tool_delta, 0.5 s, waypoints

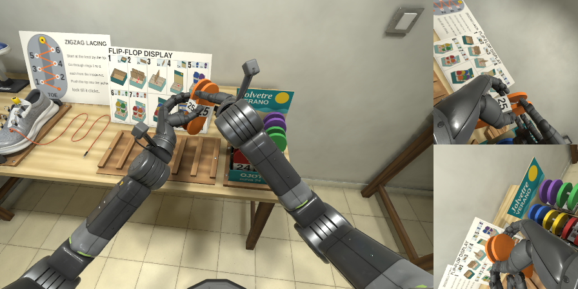R -19 335 482, -69 17 70, 67 52 53, 61, tips 15 9 125, 24 84 126, 6 86 125, -10 41 57, -22 42 52. L -66 350 466, 78 -10 62, 62 0 -78, 45, tips 15 -17 124, 23 -77 125, 6 -77 126, -10 -42 59, -22 -41 53. Base. Head 0 48. Camera 1463, 0 75 67, 100 0 0

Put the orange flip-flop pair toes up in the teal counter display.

R498498495499500500485t501515499i500493500m500490499r500502499l500501499 L498496472500500500502t500501500i500499500m500499500r500502506l501501505 B500500500
